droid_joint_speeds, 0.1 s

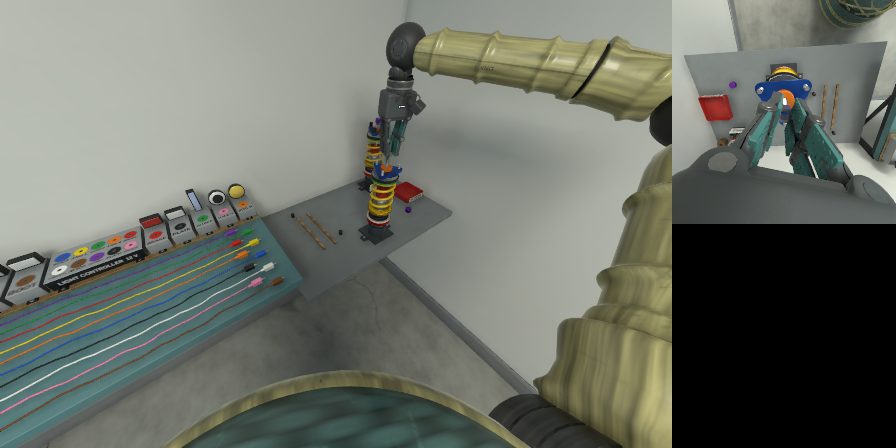R joints 130 50 65 98 115 93 -141, 730 -292 1069, 1 0 -100, -7 100 0, 15. Torso joints 487. Base. Camera 133 -17 1343, 73 -14 -67, -19 -98 0

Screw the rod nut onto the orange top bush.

[-0.02, 0.02, -0.01, 0.04, -0.02, -0.03, 0.01, 0.94, 0.000, 0.000, 0.000, 0.00]
